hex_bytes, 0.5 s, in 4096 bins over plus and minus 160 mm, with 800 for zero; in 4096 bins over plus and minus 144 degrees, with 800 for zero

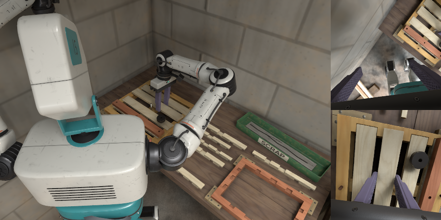R -23 811 881, -7 99 -8, -67 -10 -74, 45. L -392 493 790, 0 100 0, 100 0 4, 128. Base. Camera 858, -1 69 73, 100 1 0

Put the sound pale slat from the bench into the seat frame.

80480C8758507FE802B97800800800800800800000800800800
